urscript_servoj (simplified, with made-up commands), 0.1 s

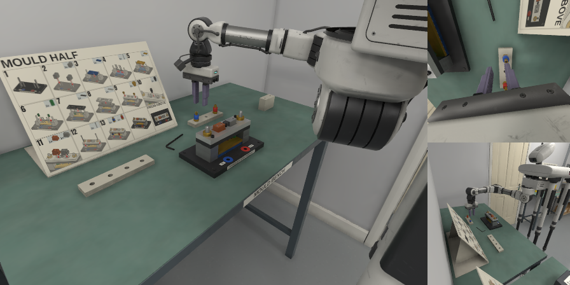R joints 65 93 -86 96 -87 94 -72, 750 -152 95, -1 0 -100, 97 23 -1, 26. Torso joints 673. Base. Camera 138 403 418, 60 -62 -51, -70 -71 4
servoj([1.1259, 1.6156, -1.4978, 1.6721, -1.5158, 1.6434, -1.2562])
rq_move(196)
set_torso([0.673])
set_base([0.000, 0.000, 0.0000])

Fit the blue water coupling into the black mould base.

servoj([1.0894, 1.5991, -1.5188, 1.6195, -1.5378, 1.6259, -1.3964])
set_base([0.000, 0.000, 0.0001])
